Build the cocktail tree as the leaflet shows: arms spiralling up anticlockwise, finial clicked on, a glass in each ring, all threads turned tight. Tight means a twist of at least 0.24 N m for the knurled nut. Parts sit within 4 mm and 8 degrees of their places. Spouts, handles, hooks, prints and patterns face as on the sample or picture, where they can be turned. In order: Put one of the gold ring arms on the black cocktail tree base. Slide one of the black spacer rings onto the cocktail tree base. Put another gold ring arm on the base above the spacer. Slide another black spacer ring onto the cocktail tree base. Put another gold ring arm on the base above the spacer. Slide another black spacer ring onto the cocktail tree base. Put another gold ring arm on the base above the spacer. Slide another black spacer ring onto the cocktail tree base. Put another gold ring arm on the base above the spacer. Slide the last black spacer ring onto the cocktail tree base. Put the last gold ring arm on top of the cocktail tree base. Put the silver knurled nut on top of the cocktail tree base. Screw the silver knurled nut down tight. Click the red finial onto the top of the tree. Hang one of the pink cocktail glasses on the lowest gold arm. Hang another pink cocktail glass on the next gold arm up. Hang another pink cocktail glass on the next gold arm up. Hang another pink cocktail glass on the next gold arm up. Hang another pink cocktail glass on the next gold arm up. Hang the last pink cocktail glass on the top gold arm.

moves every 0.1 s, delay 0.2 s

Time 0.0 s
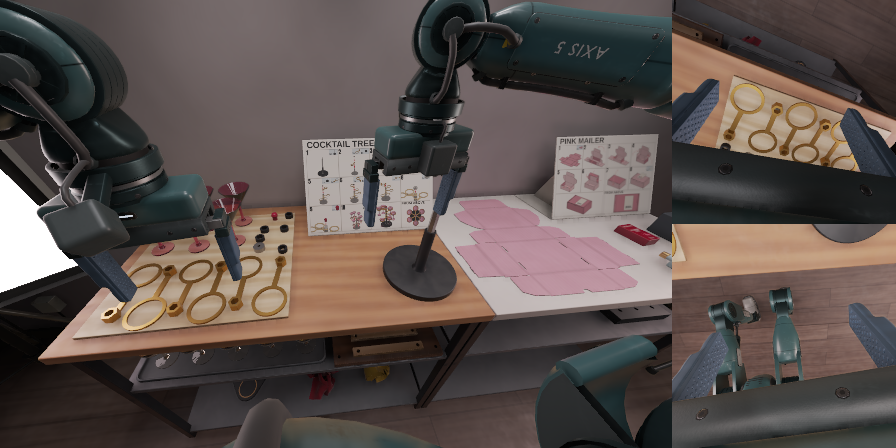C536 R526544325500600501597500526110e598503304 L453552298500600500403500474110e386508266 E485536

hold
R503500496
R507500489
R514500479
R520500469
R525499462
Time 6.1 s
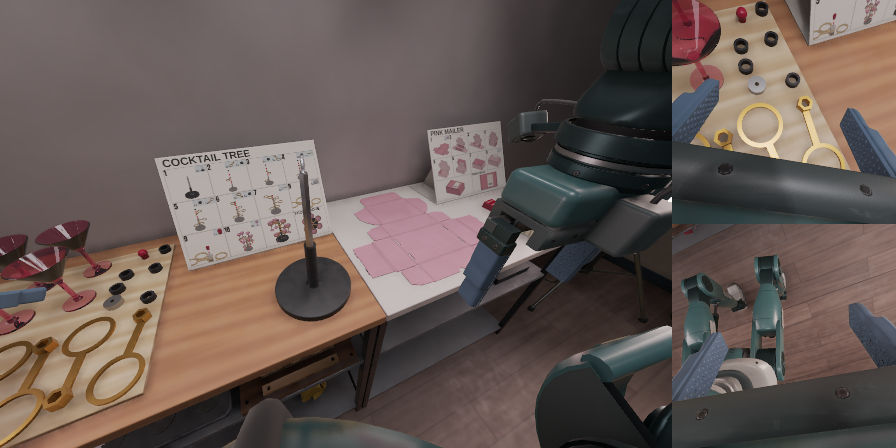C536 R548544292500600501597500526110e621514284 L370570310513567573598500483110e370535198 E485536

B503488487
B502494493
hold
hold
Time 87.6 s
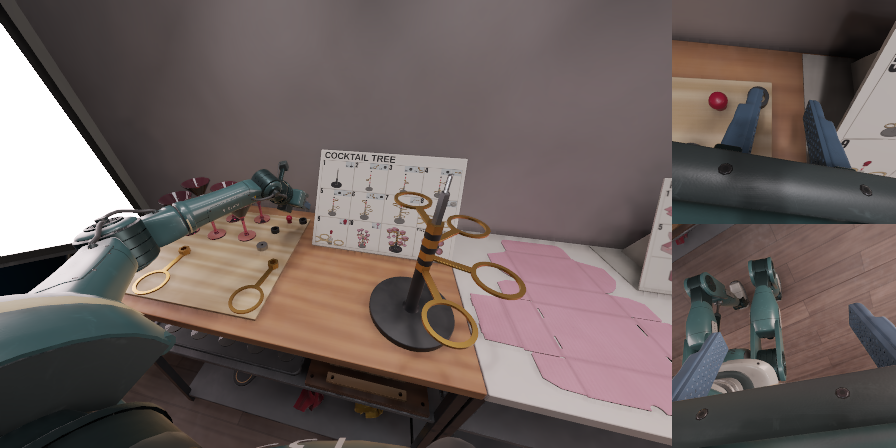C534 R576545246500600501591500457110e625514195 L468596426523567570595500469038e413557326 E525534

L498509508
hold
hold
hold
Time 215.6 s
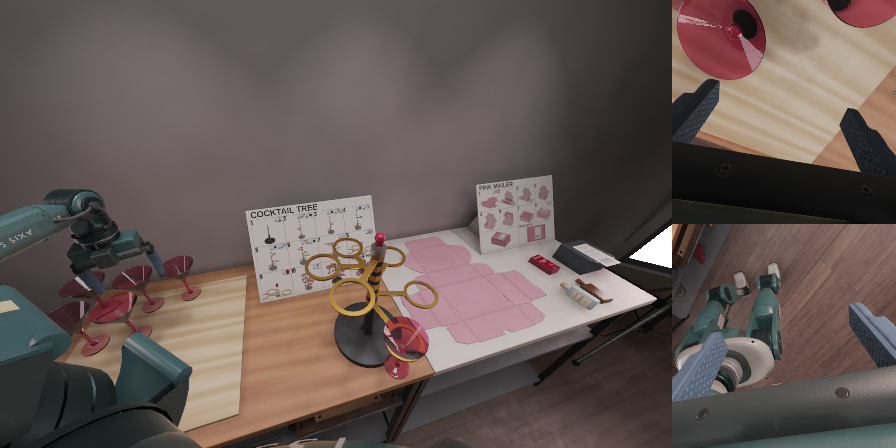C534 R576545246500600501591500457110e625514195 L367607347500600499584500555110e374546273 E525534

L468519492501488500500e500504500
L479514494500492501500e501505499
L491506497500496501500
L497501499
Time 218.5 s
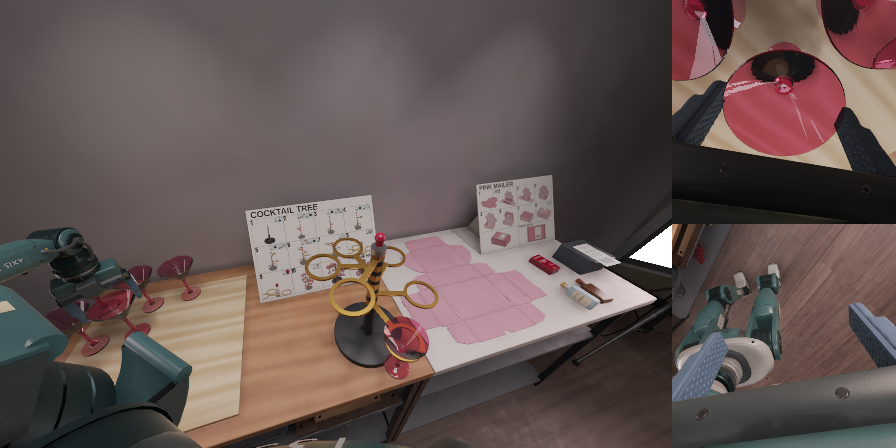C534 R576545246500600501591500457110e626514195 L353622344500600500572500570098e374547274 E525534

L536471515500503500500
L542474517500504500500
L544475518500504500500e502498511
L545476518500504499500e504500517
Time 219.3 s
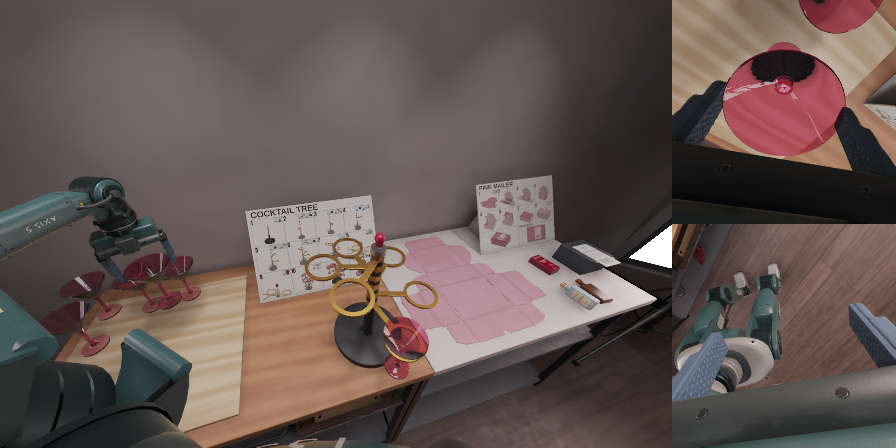C534 R576545246500600501591500457110e626515195 L385599357500600500579500562098e376543284 E525534

L545478518500504499500
L546478518500504500500
L546479517500505500500
L546480517500505500500
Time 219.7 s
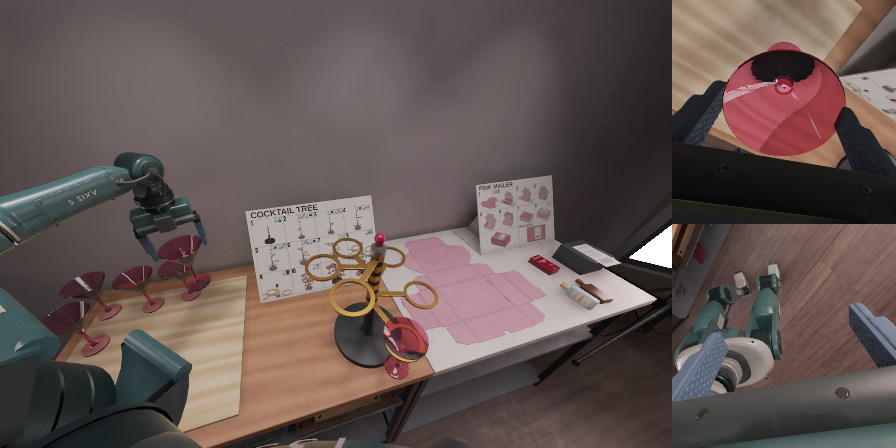C534 R576545246500600501591500457110e626515195 L405589365500600500582500557098e381538296 E525534

L546480516500504499500
L546480515500504499500
L547481514500505500500
L548482512500505500500
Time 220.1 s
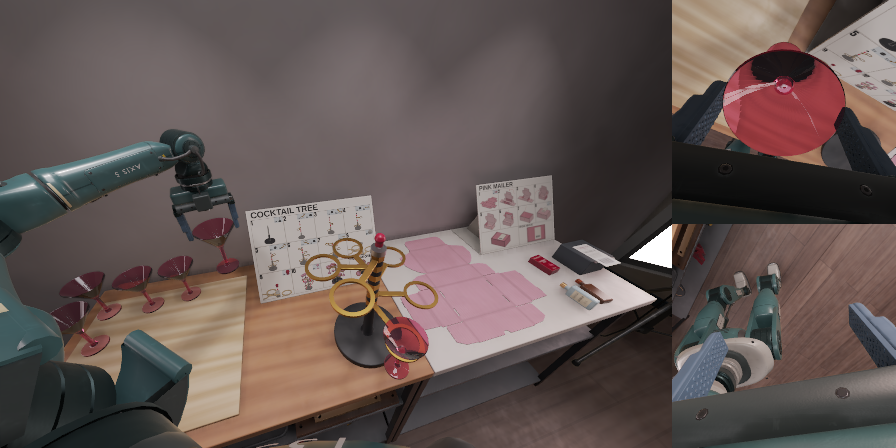C534 R576545246500600501591500457110e626515195 L425580372500600500586500551098e390533309 E525534

L549482511500505500500
L549483509500505500500e530486523
L550484508501505499500e532483521
L550485506501505500500e533486519
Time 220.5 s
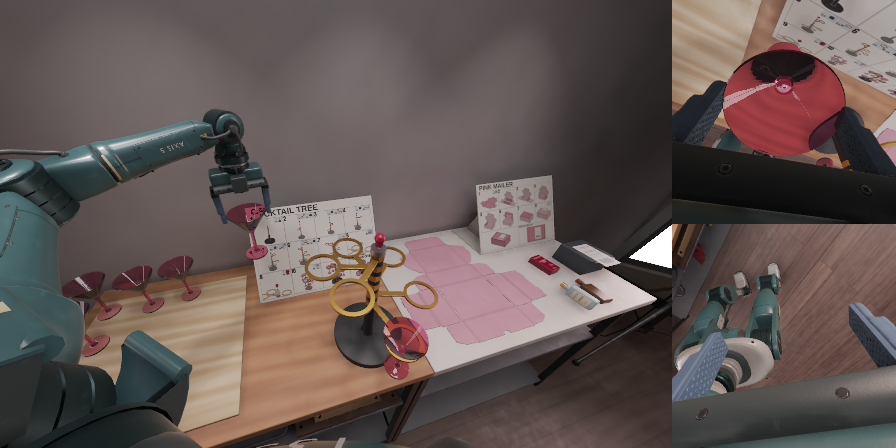C534 R576545246500600501591500457110e625515195 L447572377500600499590501544098e403527321 E525534

L550486504500505500500e536488519
L551488501500505500500
L552489499500506500500
L553490496500506499500
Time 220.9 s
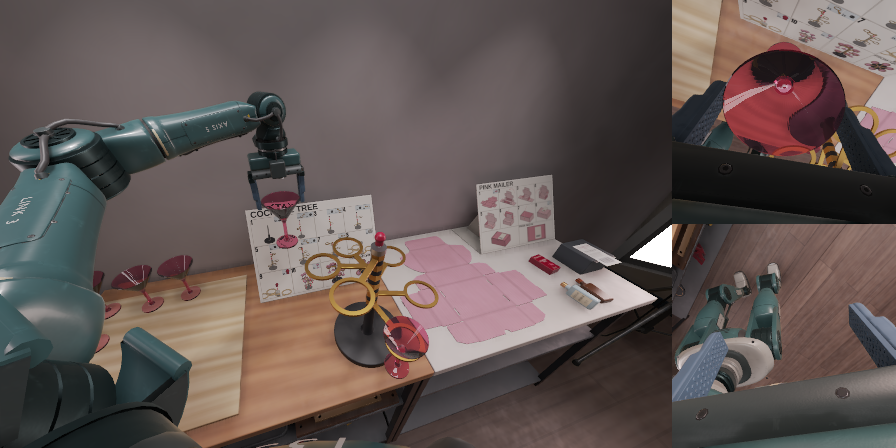C534 R576545246500600501591500458110e625514195 L469566380500600500593500537098e419520329 E525534

L552492493500505499500
L551494490500506500500
L550496487500506500500
L551499484501506500500
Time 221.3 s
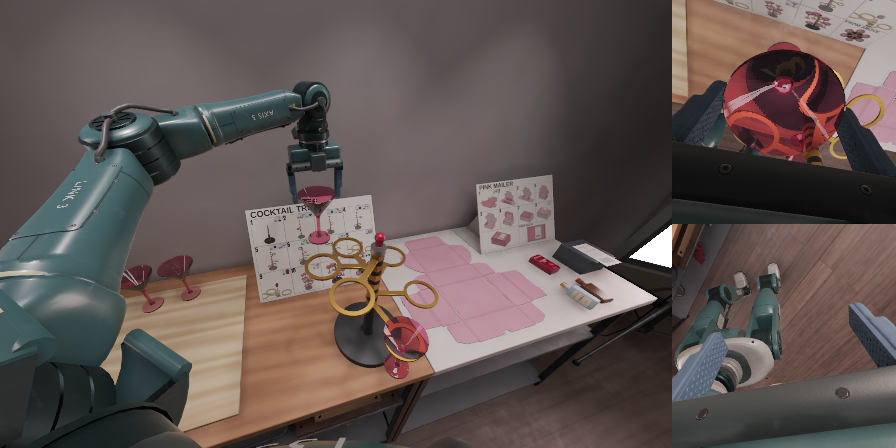C534 R576545246500600501591500457110e625514195 L493562378500600499596500529098e436518333 E525534

L550501482501506500500
L549502481500506499500
L548505480500506499500
L547508479500506500500
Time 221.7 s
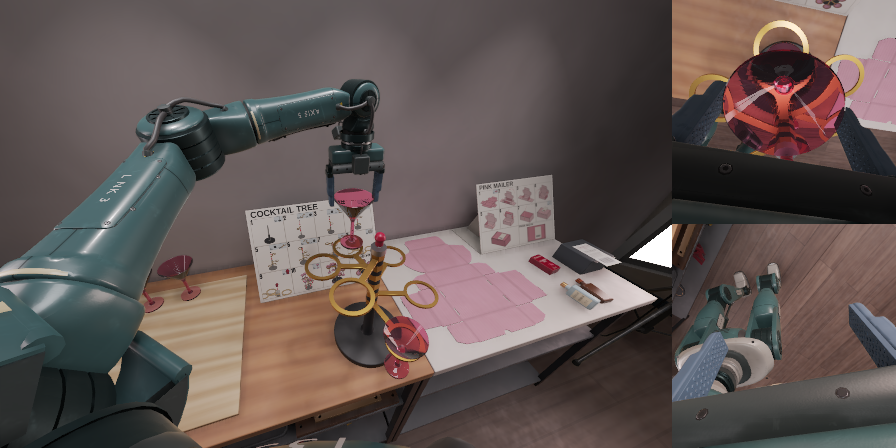C534 R576545246500600501591500457110e625514195 L515561370500600500598500520098e452517335 E525534

L546511478500506500500
L545515477500506500500
L541518476500506500500
L537523475500506499500
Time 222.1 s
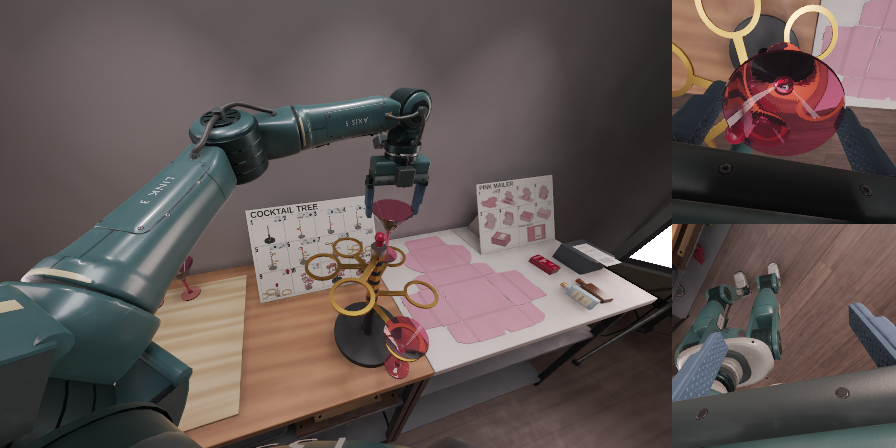C534 R576545246500600501591500457110e625514195 L536566361500600500599500510098e469519333 E525534

L531526476500506499500
L521523481500505500500e517507495
L512516487500503500500
L505508494
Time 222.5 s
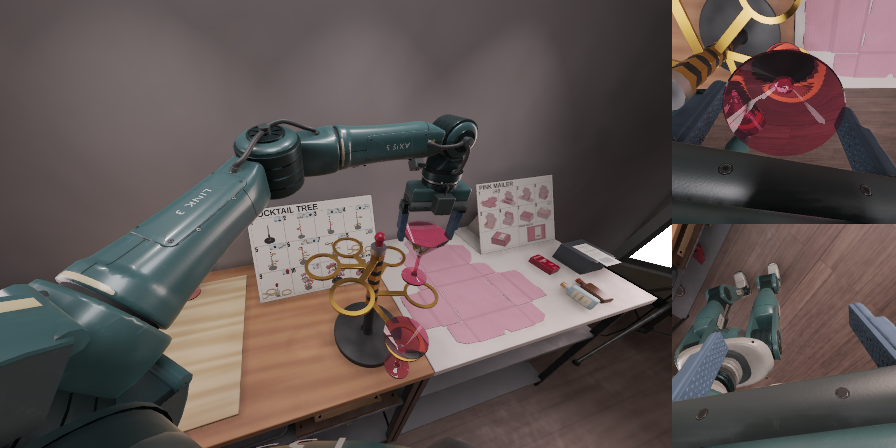C534 R576545246500600501591500457110e625514195 L551576350500600500600500501098e480523330 E525534

hold
hold
hold
L500504499
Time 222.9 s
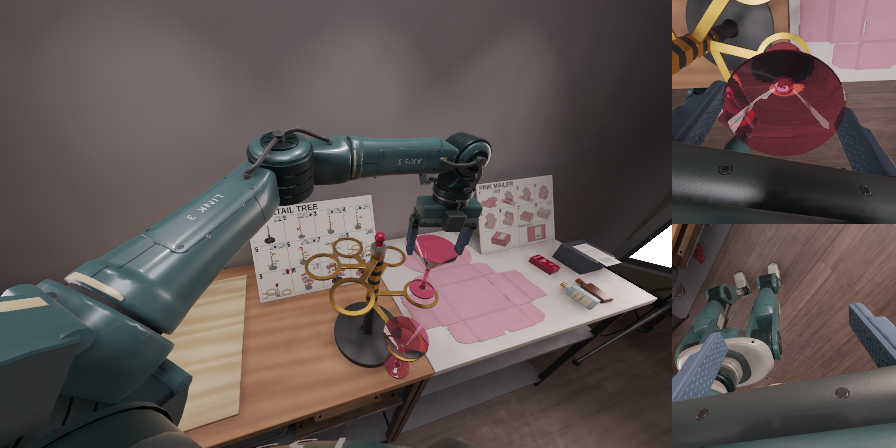C534 R576545246500600501591500457110e625514195 L553580348500600500600500500098e481524330 E525534

L501510499500500501500
L500514499
L500516499
L500524500
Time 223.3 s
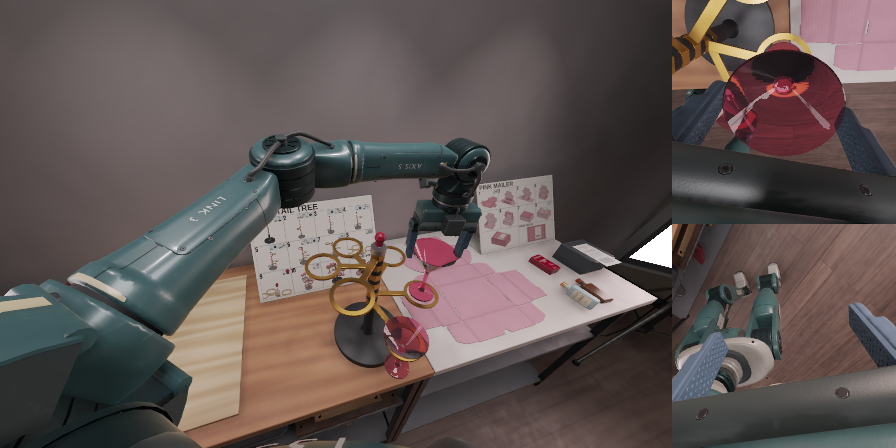C534 R576545246500600501591500457110e625514195 L554583348499600500600501500098e481526330 E525534

L500533500
L500540500
L500542500
L500536500
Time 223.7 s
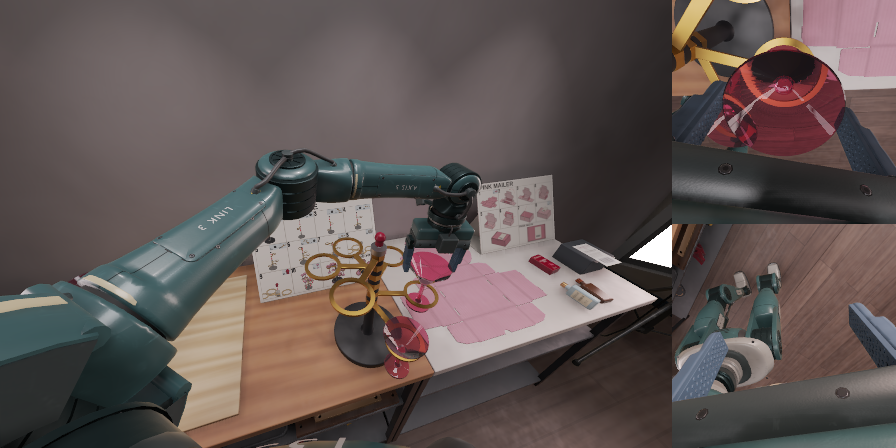C534 R576545246500600501591500457110e625514195 L554598348499600500600501500098e482533330 E525534

L500528499
L500519499
L500512500
L500505500
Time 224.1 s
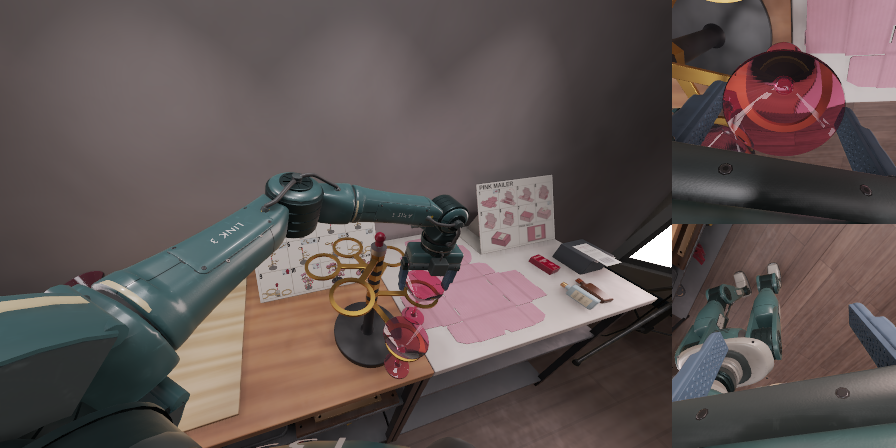C534 R576545246500600501591500457110e625514195 L553611347499600500600501500098e483540330 E525534

hold
hold
L500500501500500500512
hold
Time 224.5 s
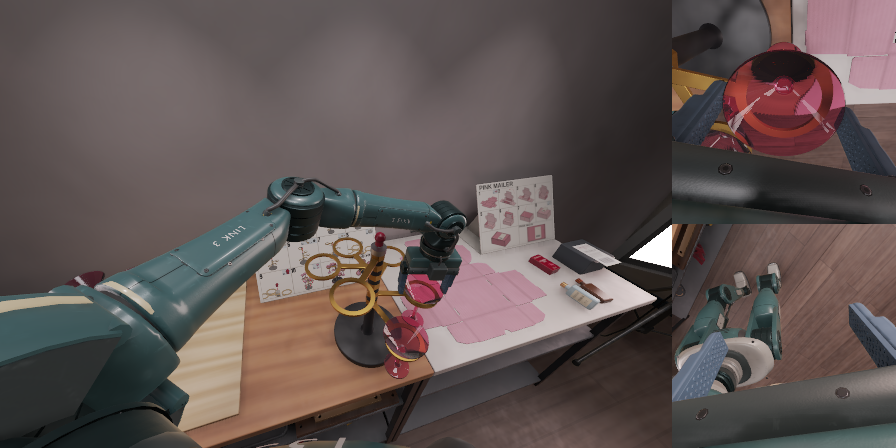C534 R576545246500600501591500457110e625514195 L554612347499600500600501500098e483541330 E525534

hold
hold
L500491500
L500480500500501500500
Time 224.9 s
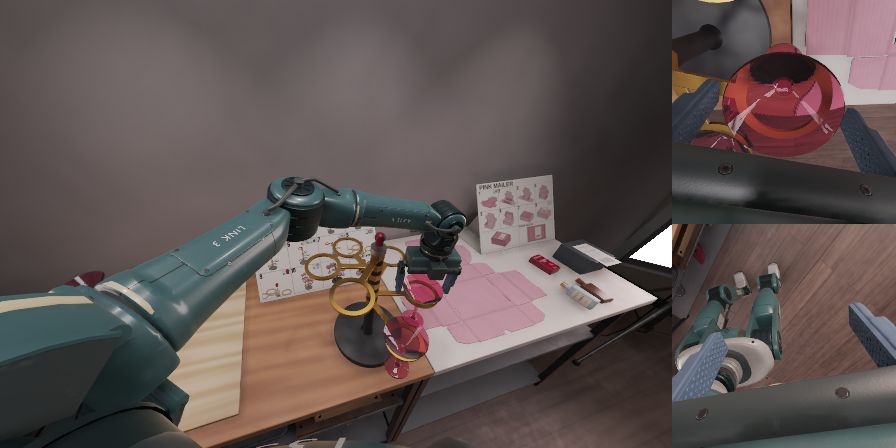C534 R576545246500600501591500457110e625514195 L554612348499600500600501500110e483541330 E525534

L500466500500504500500
L499455500500508500500
L495449503501509500500
L489450506501509500500
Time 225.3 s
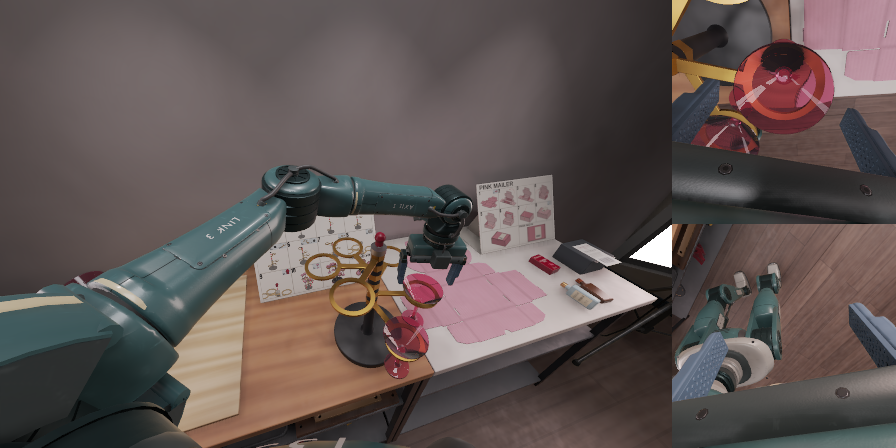C534 R576545246500600501591500457110e625514195 L553598348499600500600501493110e481533331 E525534

L477460513501509500500
L464470520500509500500
L456481524500510500500
L453488525501510500500
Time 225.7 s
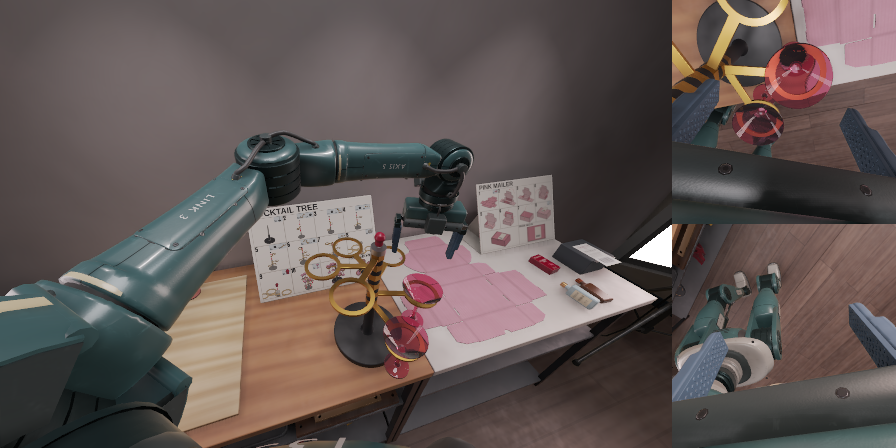C534 R576545246500600501591500457110e625514195 L544580353500600502598501479110e471524333 E525534

L453493525500509500500
L453496526500509500500
L453499526500509500500
L452501525501509500500
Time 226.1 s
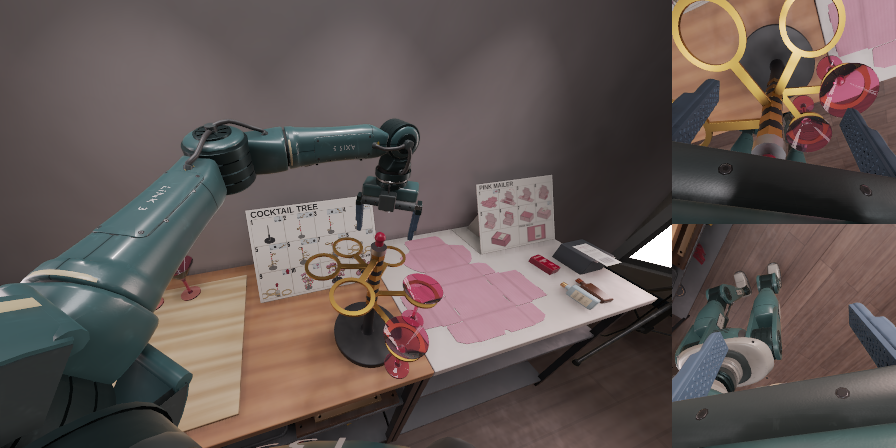C534 R576545246500600501591500457110e625514195 L520576366501600502593500463110e452523336 E525534

L452502525501509500500e464500497
L451503524500509500500
L451504522500509500500
L450507520500509501500
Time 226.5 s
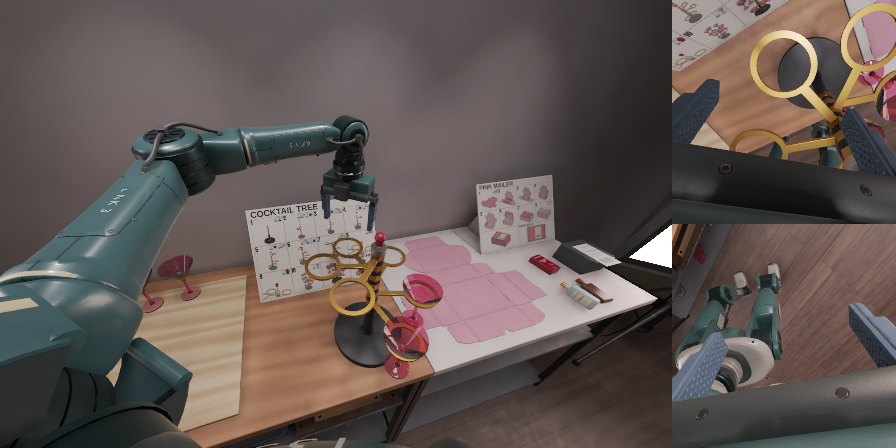C534 R576545246500600501591500457110e625514195 L501577375502600502588500452110e436524335 E525534

L449508517500509501500
L448509516500510500500
L448510514500510500500
L448511512501509500500
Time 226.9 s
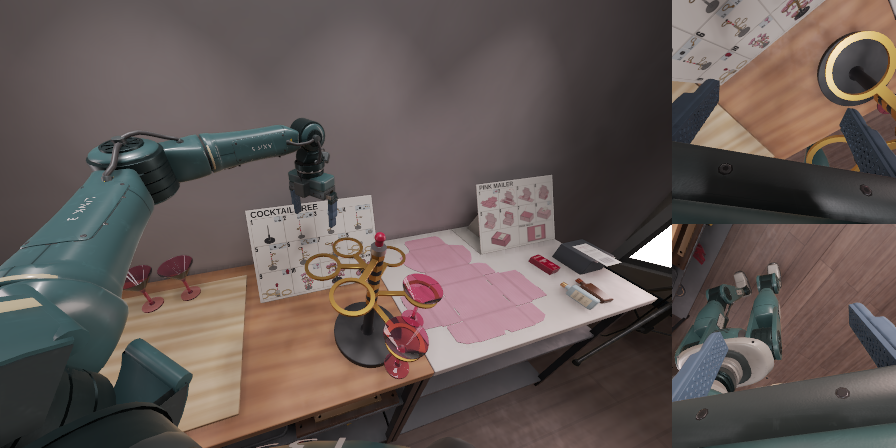C534 R576545246500600501591500457110e625514195 L476581384502600502579500438110e422528332 E525534

L448512509501509501500
L449513507500509501500
L449515505500509500500
L448516503500509500500
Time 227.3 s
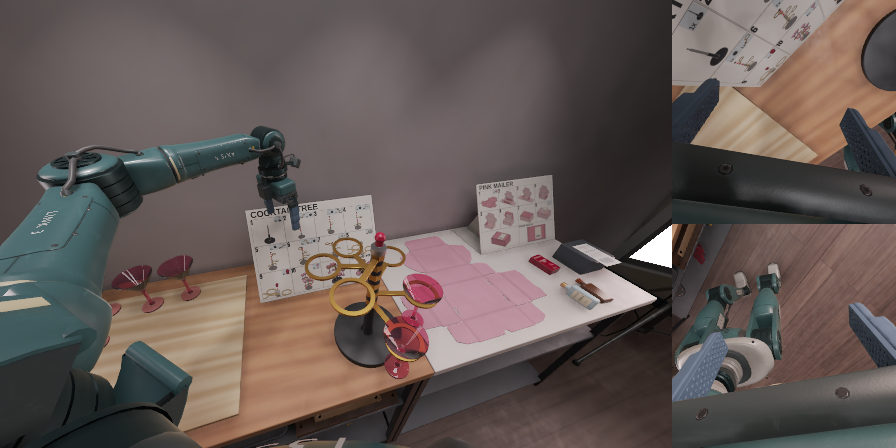C534 R576545246500600501591500457110e625514195 L455585388502600502570500429110e410531326 E525534

L448517501500509501500e479503485
L450517499500509501500
L449518497500509500500
L449520496500509500500
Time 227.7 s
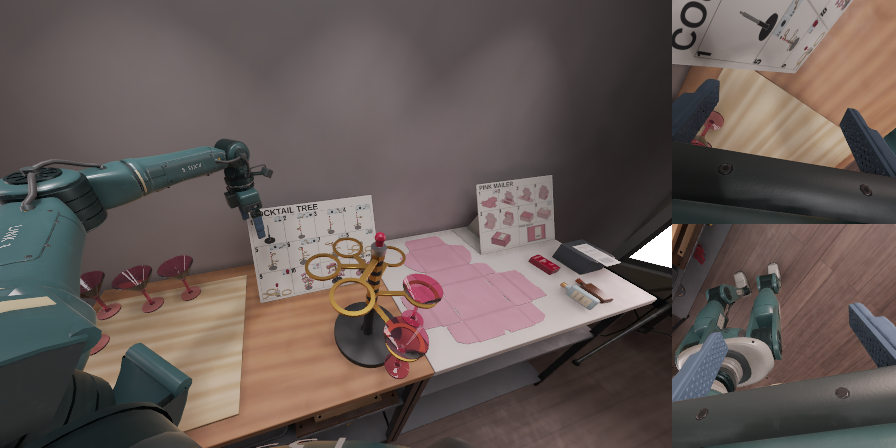C534 R576545246500600501591500457110e625514195 L432593388502600502560500420110e400534319 E525534

L449520495500510501500
L450520495500510501500
L450520495499509501500
L450519495500509501500
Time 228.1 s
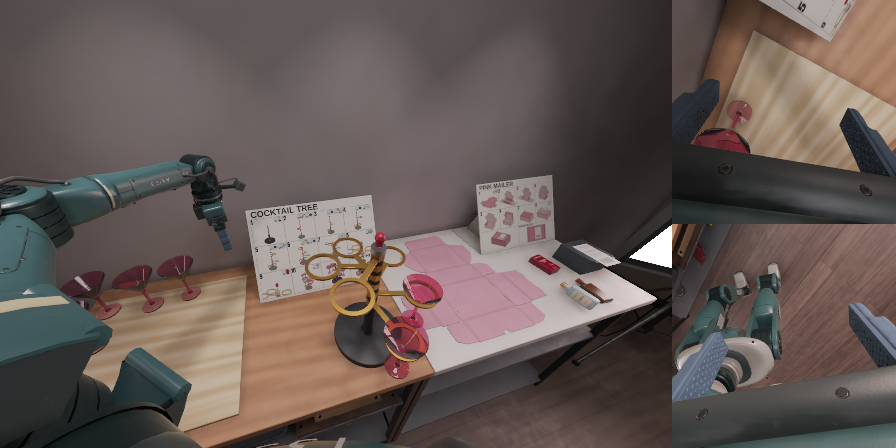C534 R576545246500600501591500457110e625514195 L410602386502600501547500412110e393537313 E525534

L450519494500509501500
L450519494500509501500
L451519495500509501500
L454517495500508501500
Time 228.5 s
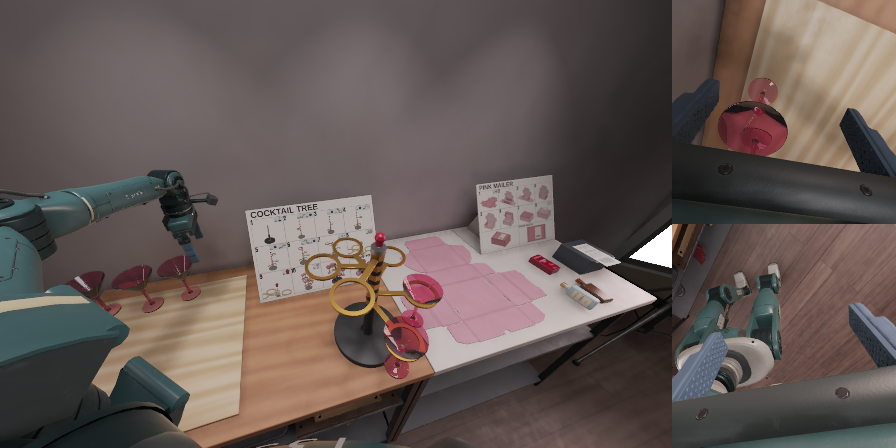C534 R576545246500600501591500457110e625514195 L388610383501600500535500406110e390540310 E525534

L464512497500506501500
L475507498500505501500
L488503499
hold
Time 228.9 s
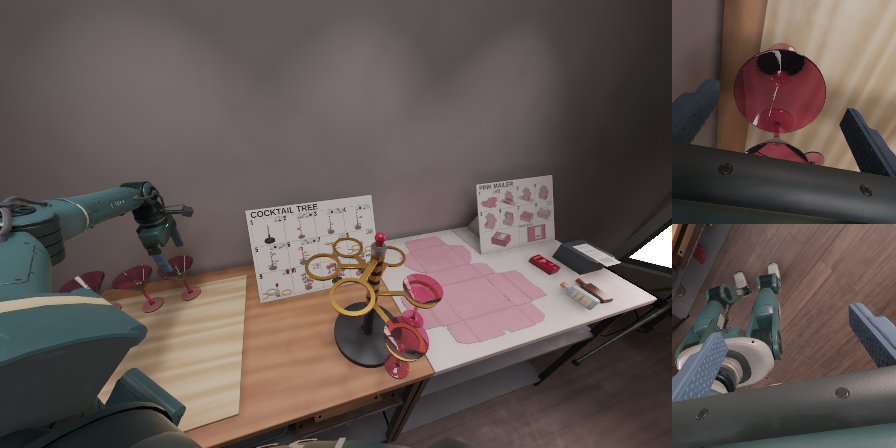C534 R576545246500600501591500457110e625514195 L371616382500600500525500403110e392543312 E525534

hold
L500507501
L500515501
L501519500
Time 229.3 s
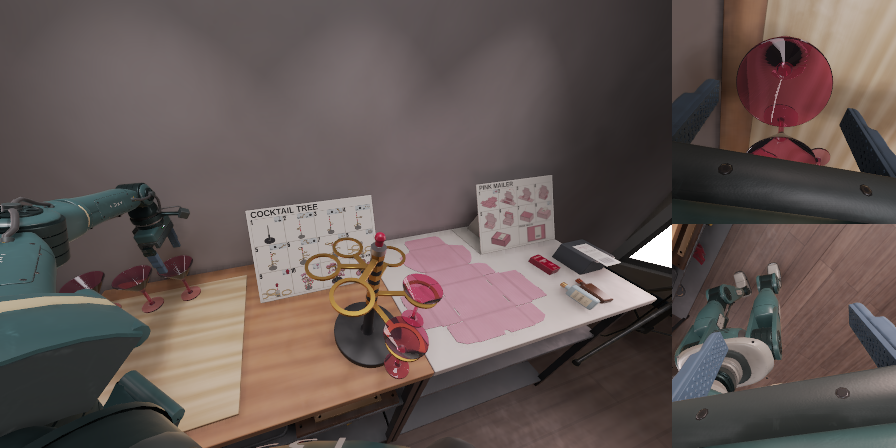C534 R576545246500600501591500457110e625514195 L370618382500600500525500403110e393543313 E525534

L501519500
L501517500
L501514500500500500497
L500507500500500500496
